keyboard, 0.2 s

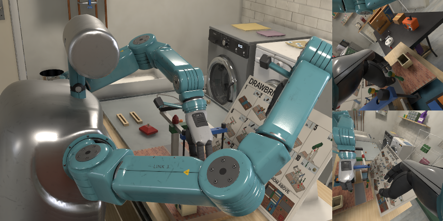R 242 381 859, -35 93 15, 38 0 92, 32, tips 15 23 124, 21 70 125, 4 70 125. L 87 549 930, 0 100 0, -37 0 93, 24, tips 15 -27 124, 21 -67 125, 4 -67 125. Base. Camera 673, 0 39 92, 100 -1 0

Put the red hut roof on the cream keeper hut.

R> x1 L> r34 z3
